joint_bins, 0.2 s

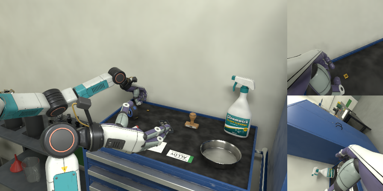R joints 46 23 -22 140 9 -93 142, 523 -98 1262, 74 67 9, 65 -66 -38, 93, tips 15 -10 122, 21 103 119, 4 105 123, -13 105 119, -28 101 98. L joints 61 41 -20 52 39 -63 40, 718 497 1001, 29 -31 -91, -73 -68 0, 10, tips 17 -27 104, 18 -68 105, 6 -36 87, -9 -32 78, -18 -32 70. Torso joints 421. Camera 336 -606 1560, 30 86 -40, 95 -32 2

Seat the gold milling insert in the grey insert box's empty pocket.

128 128 128 128 128 128 128 255 128 128 128 128 128 128 128 128 128 128 128 128 128 128 128 128 128 128 127 128 128 128 24 128 128 127 128 130 127 128 128 127 128 128 128 128 128 128 128
